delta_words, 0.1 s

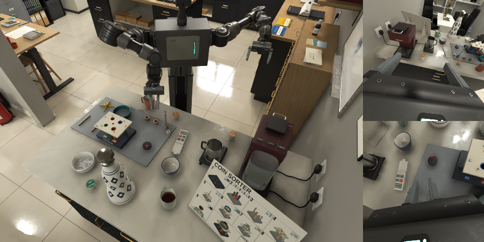R -153 882 902, 1 80 -60, -100 0 -2, 24. L 455 729 1152, -34 36 -87, -91 8 40, 110. Base. Camera 1090, 0 74 67, 100 0 0

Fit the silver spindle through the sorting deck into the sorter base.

R right 30 away 5 tipnear 4 ccw 16 L right 0 B500500500
